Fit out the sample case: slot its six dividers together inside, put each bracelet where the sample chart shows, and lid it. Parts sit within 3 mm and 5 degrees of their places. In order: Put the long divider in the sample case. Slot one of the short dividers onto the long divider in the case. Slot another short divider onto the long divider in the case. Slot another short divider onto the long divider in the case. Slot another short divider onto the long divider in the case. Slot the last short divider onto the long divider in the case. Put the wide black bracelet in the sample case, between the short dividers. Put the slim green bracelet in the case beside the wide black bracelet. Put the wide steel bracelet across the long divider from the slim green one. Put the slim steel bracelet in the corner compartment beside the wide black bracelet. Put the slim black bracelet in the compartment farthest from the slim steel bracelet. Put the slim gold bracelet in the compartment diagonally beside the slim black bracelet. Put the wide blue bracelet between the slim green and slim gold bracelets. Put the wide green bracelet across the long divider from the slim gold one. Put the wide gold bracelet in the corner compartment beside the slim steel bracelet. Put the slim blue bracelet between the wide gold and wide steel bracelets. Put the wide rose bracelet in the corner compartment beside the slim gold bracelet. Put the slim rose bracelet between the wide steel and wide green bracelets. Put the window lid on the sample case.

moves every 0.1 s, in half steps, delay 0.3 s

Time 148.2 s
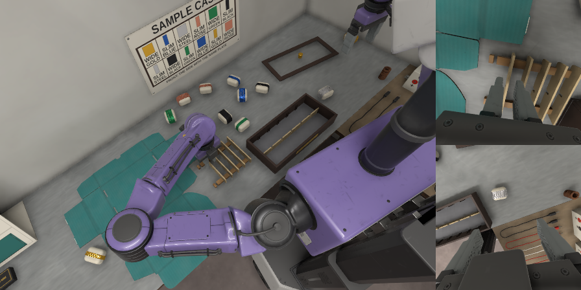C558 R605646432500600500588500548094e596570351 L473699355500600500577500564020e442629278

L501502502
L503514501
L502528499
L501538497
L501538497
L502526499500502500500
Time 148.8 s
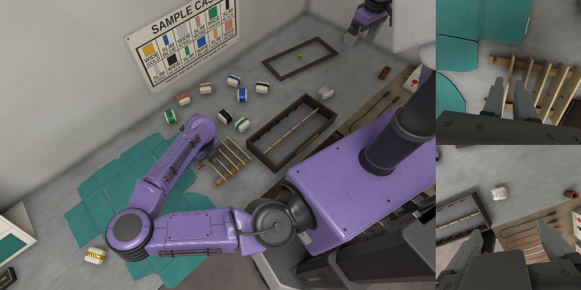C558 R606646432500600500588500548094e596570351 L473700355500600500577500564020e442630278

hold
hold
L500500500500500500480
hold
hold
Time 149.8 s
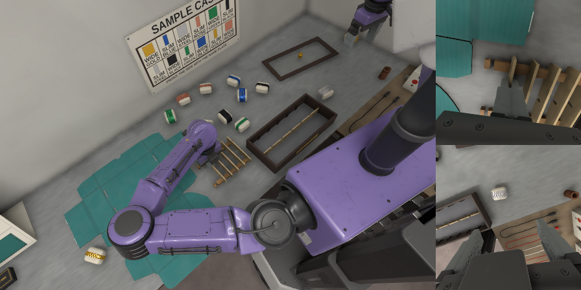C558 R605646432500600500588500548094e596570351 L473706354500600500577500564003e442631279

L510408503
L537404513
L571420524
L601450533497500499500e507452583
L615474537497500497500
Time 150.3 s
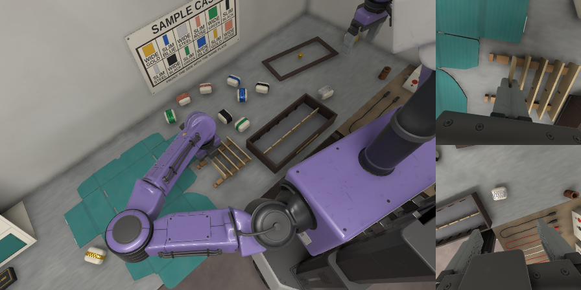C558 R605646432500600500588500548094e596570351 L474694355500600500577500564003e443629277

L622492538496500495500
L623498540
L625500539499500496500
L625502539499500496500e551474615
L622508538498500494500e556486609
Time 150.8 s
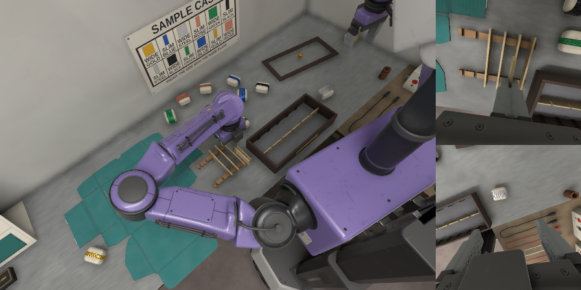C558 R605646432500600500588500548094e596570351 L497685362501600498577501564003e445618295

L613516535e558496600
L584524527499500496500e546502574
L552526518
L523520508
hold
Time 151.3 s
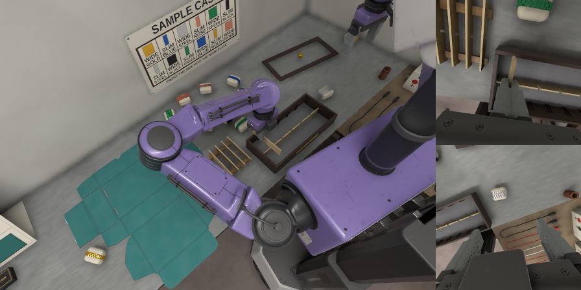C558 R606646432500600500588500548094e596570351 L524687371503600495577501564003e457612321

hold
hold
hold
L500504500499498498500
L500510500
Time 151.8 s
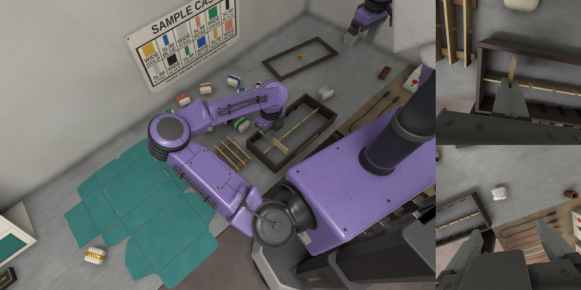C558 R605646432500600500588500548094e596570351 L528690372504600495577500564003e461613327

L499518503
L499522503
L499522503503500503500
L500522500507500506500
L502526499509500507500
L502530499507500506500
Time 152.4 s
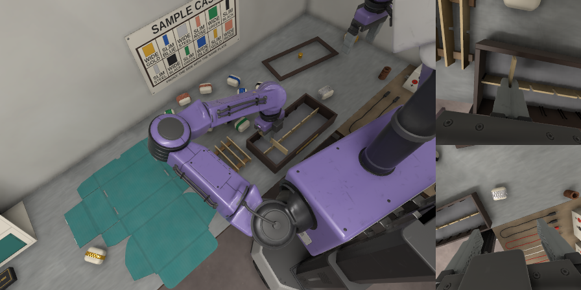C558 R605646432500600500588500548094e596570351 L528693373504600495577500564003e461614328

L500534500
L500534500e499522509
L500534500
L500530500
L500520500
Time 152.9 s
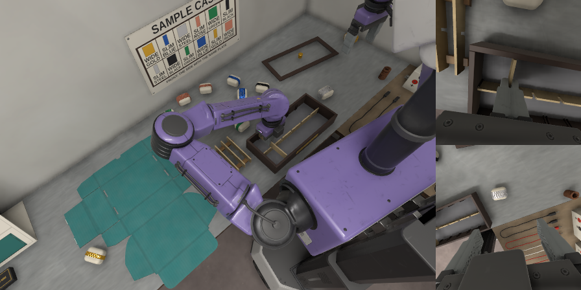C558 R605646432500600500588500548094e596570351 L528700373500600499577500564003e462615330

hold
hold
hold
L500500500500500500512
hold
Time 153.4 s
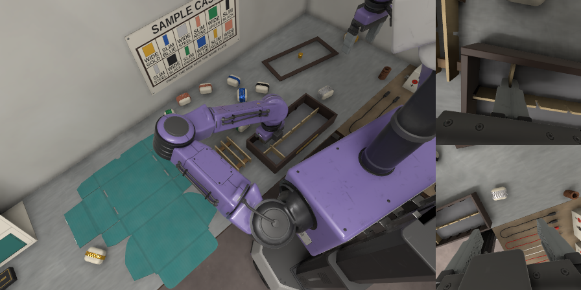C558 R605646432500600500588500548094e596570351 L528704373500600500577500564003e462619332

hold
hold
L500492500
L500478500
L497458499
L495438498
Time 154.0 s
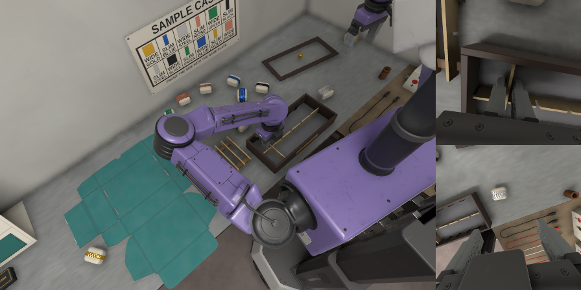C558 R605646432500600500588500548094e596570351 L528704373500600500577500564015e462619332

L481434495e485470467
L454446488e467482448
L426466480500498500505e451498429
L401482472e444508410
L387492469e441520399
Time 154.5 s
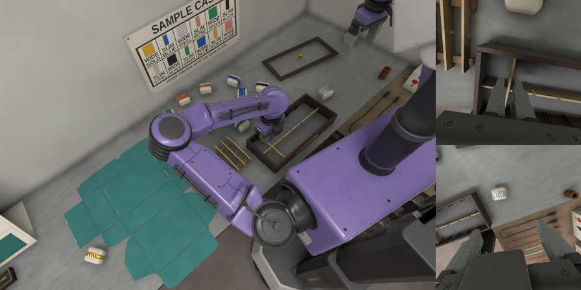C558 R606646432500600500588500548094e596570351 L526693372500600500577500564015e461613328

L382496467e448526394
L382502467e453534392
L382506467
L387518469
L395532472499498503500
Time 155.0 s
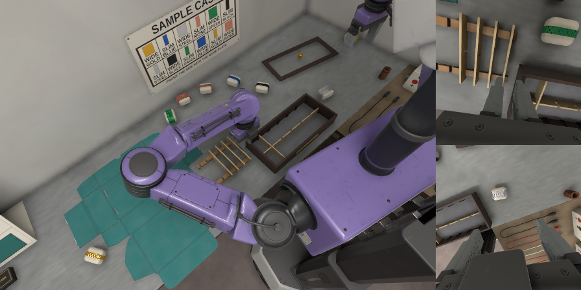C558 R605646432500600500588500548094e596570351 L504690366501600501576499565020e449616308

L418544478
L450546487
L479534495
L495518498
hold
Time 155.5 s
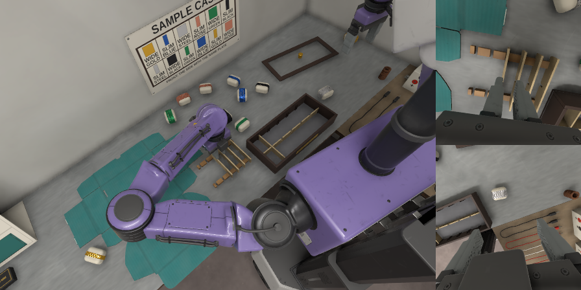C558 R605646432500600500588500548094e596570351 L480697359500600500576500565020e443625286

hold
L500500500
hold
L499508503
L499522503500502500500
L498534501
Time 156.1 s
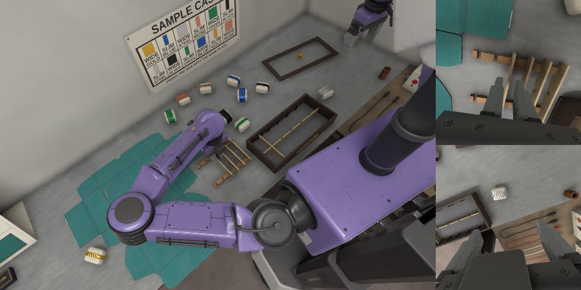C558 R605646432500600500588500548094e596570351 L480699359500600500576500565020e443626286

L500540500
L500534500500502500500
L501520502
hold
L500500500
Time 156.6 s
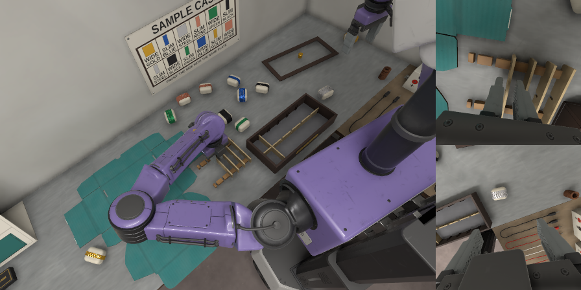C558 R605646432500600500588500548094e596570351 L479704359500600500576500565020e442627287

L500500500500500500480
hold
L500500500
hold
L500490500e498506494
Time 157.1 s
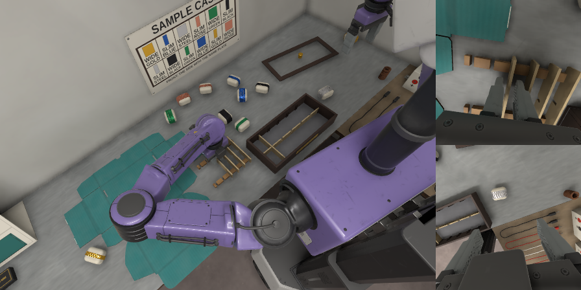C558 R605646432500600500588500548094e596570351 L479707359500600500577500564003e442628288

L500474500e498502490
L503444501e501486487
L505412502e503472486
L528398511e507456508
L564410522
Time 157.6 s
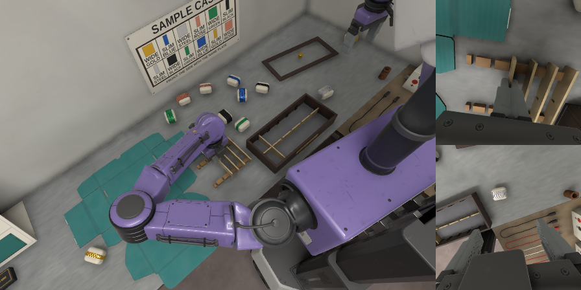C558 R605646432500600500588500548094e596570351 L479702359500600500577500564003e442628287

L599440534497500499500
L620468543497500497500
L628488547496500495500e539460616
L630498546e548470618
L631500545498500494500e559478617
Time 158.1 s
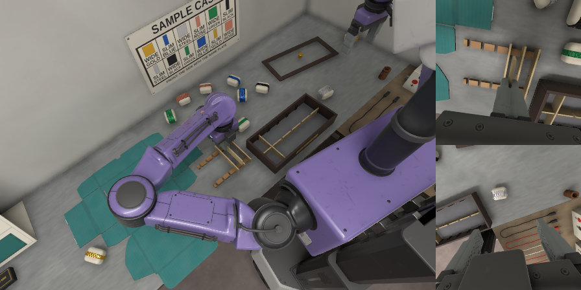C558 R605646432500600500588500548094e596570351 L494685365500600499577501564003e446616298

L630500546e569478610
L630504546498500494500e576486606
L627510545e580496600
L607520538499500496500
L575528527
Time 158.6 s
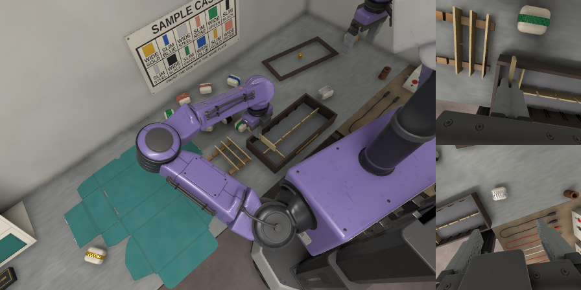C558 R605646432500600500588500548094e596570351 L523685375502600496577501564003e460610324

L540526514
L516516507501500497500
hold
L500500500
hold
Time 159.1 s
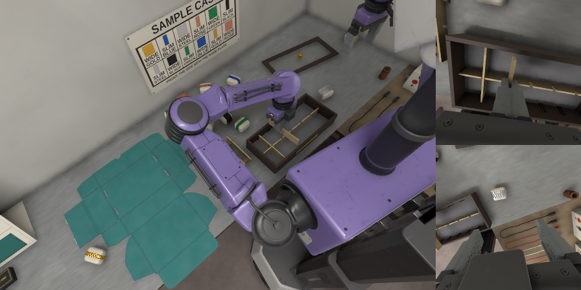C558 R606646432500600500588500548094e596570351 L539690381503600495577500564003e471611337

hold
L500506500
L498512501
L498520501
L497522503
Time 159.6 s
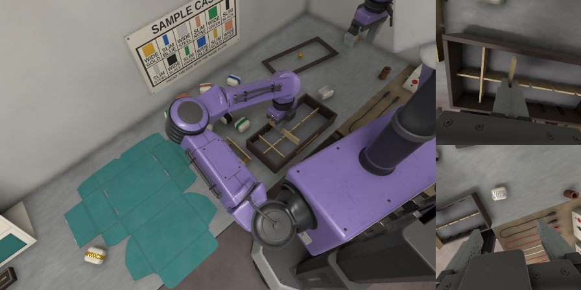C558 R606646432500600500588500548094e596570351 L539690381504600496577500564003e471612337

L498522501503500503500
L500522500507500506500
L500526500509500507500
L502530499
L500532500e501518508
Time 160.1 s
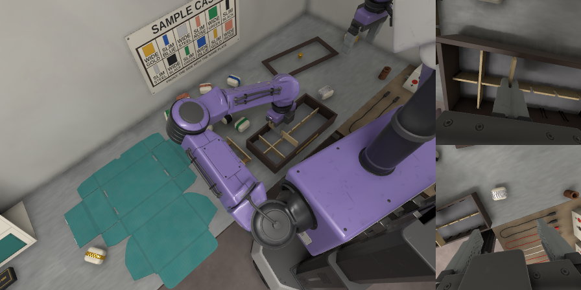C558 R606646432500600500588500548094e596570351 L539695381502600497577500564003e471613338

L500534500e499522509
L498534501e498520507
L499530498e500516506
L500518500e501510504
Le501506502
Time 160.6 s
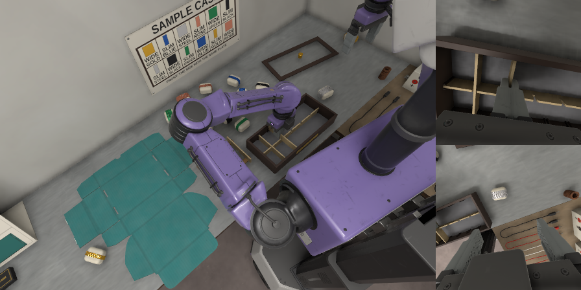C558 R605646432500600500588500548094e596570351 L539701381501600500577500564003e472615340

hold
hold
L500500500501500502512
hold
hold
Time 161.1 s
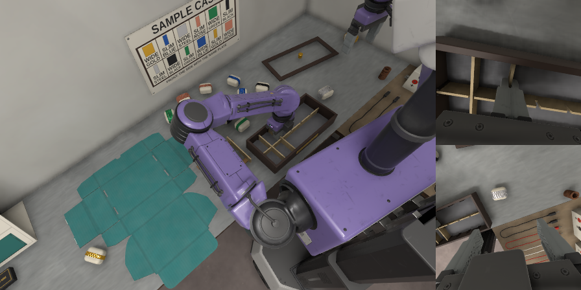C558 R605646432500600500588500548094e596570351 L539704381501600500577500564003e472618341

hold
L499492498
L499476498
L497456499
L493436498
L473434491e474470465
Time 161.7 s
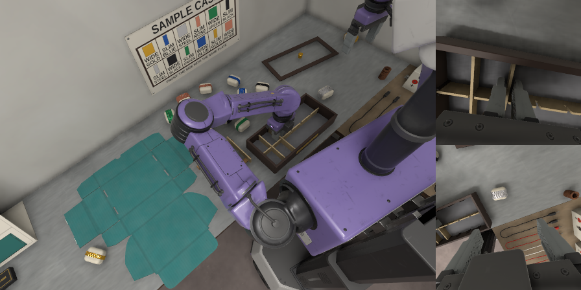C558 R605646432500600500588500548094e596570351 L539704381500600500577500564015e473617341

L446446482e452480450
L414466473500500500505e433494432
L393484467e424502416
L380494463e422512406
L375500461e428518397
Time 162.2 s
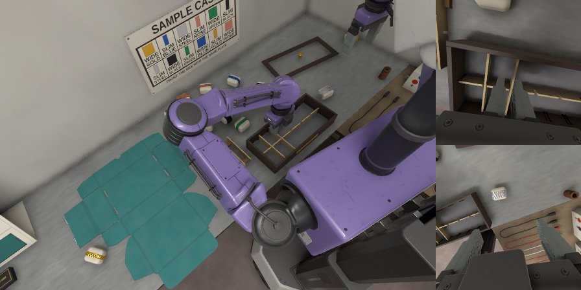C558 R606646432500600500588500548094e596570351 L533691379500600500577500564015e465611331

L375502461e435524394
L375504461e445528393
L380514461e454534398
L387530465e465540411
L411544470e476538432
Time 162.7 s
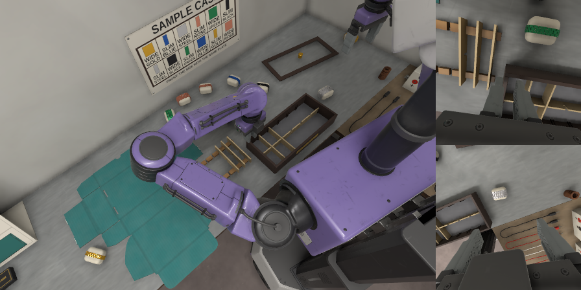C558 R606646432500600500588500548094e596570351 L506690371500600501577499564020e449615308

L444548483e486534465
L476538492
L493522498
hold
hold
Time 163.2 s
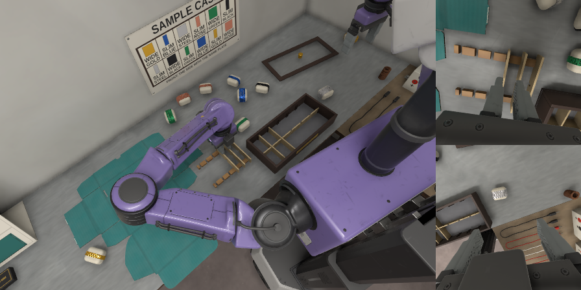C558 R605646432500600500588500548094e596570351 L486697364500600500577499564020e444623294

hold
L499514498
L499530498
L497540499
L498538501
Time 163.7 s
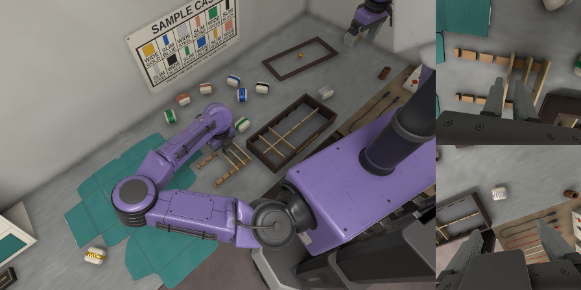C558 R605646432500600500588500548094e596570351 L485699364500600500577500564020e444623295

L498526501
hold
hold
L500500500500500500480
hold
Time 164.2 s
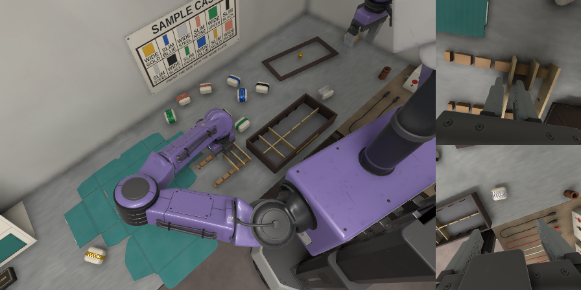C558 R605646432500600500588500548094e596570351 L485706364500600500577500564020e443626296

L500500500
hold
L500498500
L500484500
L500466500
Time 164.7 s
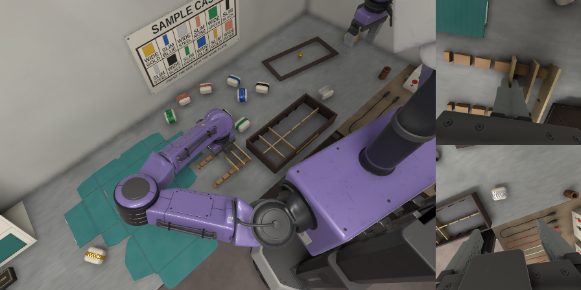C558 R605646432500600500588500548094e596570351 L485706364500600500577500564003e443626296

L503432501
L510408503e507464491
L536404514e513458516
L568420525497500499500
L596450538
L612474544497500497500
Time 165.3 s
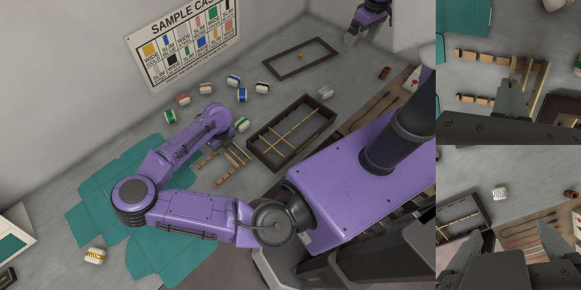C558 R605646432500600500588500548094e596570351 L485696365500600501577500564003e444622294

L619490546e552468606
L621496547499500496500e559480606
L621500545499500496500e566486603
L621502547499500496500e573490598
L621502547499500496500e579492592
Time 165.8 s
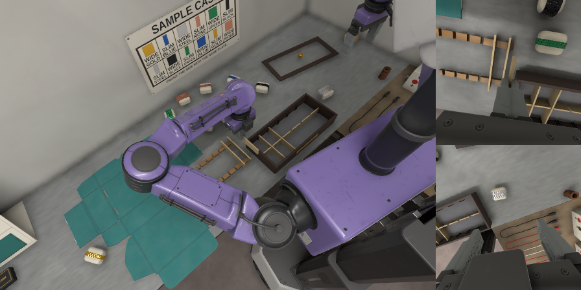C558 R606646432500600500588500548094e596570351 L508685374500600498577501564003e455610316

L621502547499500496500e583498586
L616508545499500496500e584506579
L608516541
L581524531500500496500
L550526519
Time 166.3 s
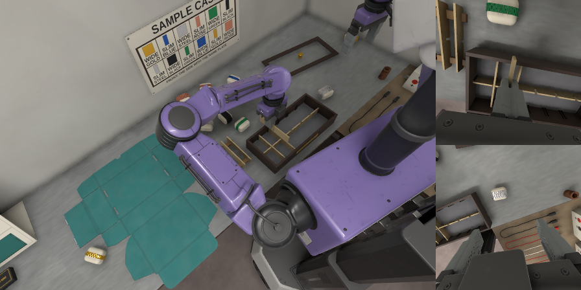C558 R606646432500600500588500548094e596570351 L535685384502600496577501564003e473609337

L521520509
hold
L501502502500500500500
L500500500
hold
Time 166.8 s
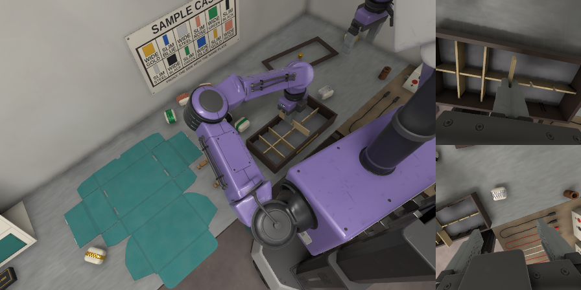C558 R606646432500600500588500548094e596570351 L549690389504600495577500564003e482612345

hold
L500506500
L500512500
L499518503
L499522503
